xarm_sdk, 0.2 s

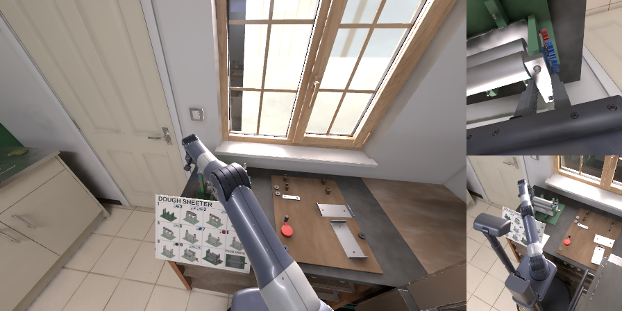R 665 414 204, 35 2 -94, -4 100 1, 23. Base. Camera 28 164 798, 78 8 -61, 10 -99 0
arm.set_servo_cartesian([664.9, 414.0, 203.8, 179.6, 20.5, -178.0])
arm.set_gripper_position(181)
base.move(0.0, 0.0, 0.0)

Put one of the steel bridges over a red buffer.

arm.set_servo_cartesian([665.0, 414.0, 199.6, 179.6, 20.6, -178.0])
arm.set_gripper_position(91)
